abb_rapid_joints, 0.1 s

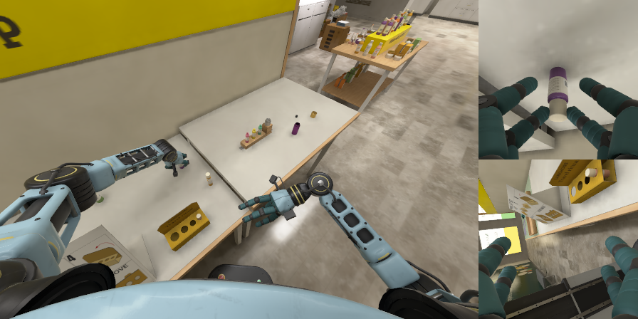R joints 3 33 -27 114 -85 81 -76, 294 -23 1036, -33 85 -41, 15 -38 -91, 99, tips 19 -58 131, 19 58 131, -19 58 131, -19 -58 131. L joints 58 42 -88 62 54 -46 -34, 600 355 867, 38 14 -91, -34 94 0, 43, tips 18 30 131, 19 -30 131, -19 -17 130, -19 17 130. Torso joints 848. Base. Camera 128 6 1541, 61 4 -79, 7 -100 0
T_ROB_R: MoveAbsJ [3.4,33.3,-27.4,114.0,-84.9,80.9,-76.0], vmax, fine, tool0;
T_ROB_R: g_MoveTo 99.5;
T_ROB_R: Set_thumb [18.7,-57.7,131.4];
T_ROB_R: Set_index [18.6,58.0,131.3];
T_ROB_R: Set_middle [-18.6,58.3,131.3];
T_ROB_R: Set_ring [-18.6,-57.6,131.4];
T_ROB_L: MoveAbsJ [57.7,42.3,-87.7,62.0,54.4,-45.7,-33.9], vmax, fine, tool0;
T_ROB_L: g_MoveTo 43.1;
T_ROB_L: Set_thumb [18.2,29.7,131.1];
T_ROB_L: Set_index [18.6,-29.6,131.2];
T_ROB_L: Set_middle [-18.6,-16.7,130.2];
T_ROB_L: Set_ring [-18.6,16.6,130.3];
Set_torso [848.5];
Set_base [0.0,0.0,0.0];

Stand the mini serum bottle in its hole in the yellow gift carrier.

T_ROB_R: g_MoveTo 99.8;
T_ROB_R: Set_thumb [18.8,-57.2,131.3];
T_ROB_R: Set_index [18.6,58.0,131.2];
T_ROB_R: Set_middle [-18.6,58.2,131.5];
T_ROB_R: Set_ring [-18.6,-57.9,131.3];
T_ROB_L: MoveAbsJ [57.8,42.5,-87.7,62.4,54.4,-45.9,-33.9], vmax, fine, tool0;
T_ROB_L: g_MoveTo 42.9;
T_ROB_L: Set_index [18.6,-29.7,131.1];
T_ROB_L: Set_middle [-18.6,-2.7,125.2];
T_ROB_L: Set_ring [-18.6,2.6,125.2];
Set_base [0.0,0.2,0.0];
